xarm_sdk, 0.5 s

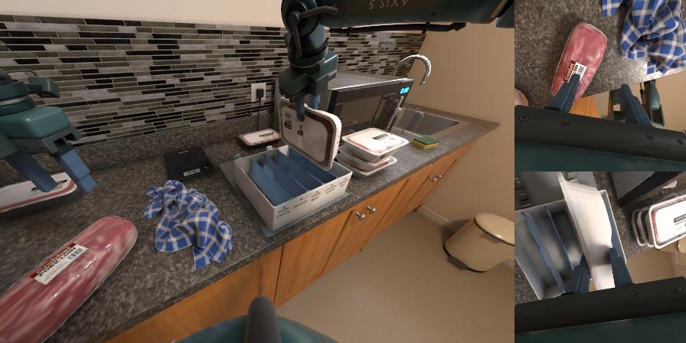R 555 -113 1188, 41 -24 -88, 38 -84 40, 28. L 329 328 1136, 1 0 -100, 0 -100 0, 59. Base. Head 1 37. Camera 117 2 1324, 80 2 -60, 2 -100 0
right.set_servo_cartesian([555.1, -113.3, 1188.0, 155.6, -14.8, 30.9])
right.set_gripper_position(219)
left.set_servo_cartesian([328.7, 327.9, 1135.8, 179.8, -0.5, -0.2])
left.set_gripper_position(459)
base.move(0.0, 0.0, 0.0)
head.move(1.3, 36.6)

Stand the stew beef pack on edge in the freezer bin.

right.set_servo_cartesian([554.8, -67.7, 1188.3, 154.7, -14.2, 32.2])
right.set_gripper_position(176)
left.set_servo_cartesian([328.3, 327.9, 1136.3, 179.7, -0.5, -0.2])
head.move(1.3, 36.4)
